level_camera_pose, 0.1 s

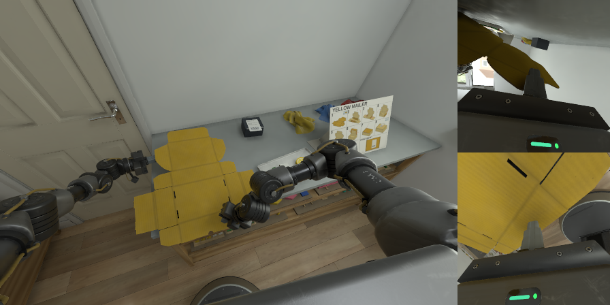R -16 659 257, -45 87 18, 83 49 -27, 0. L -318 574 519, 85 17 50, -50 0 86, 0. Base. Head -11 46. Camera 1513, 0 72 69, 100 0 0
R496665314455587518583549473000 L420643380585517550450500586000 B500500500 E500500

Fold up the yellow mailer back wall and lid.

R492660323451582529574557465000
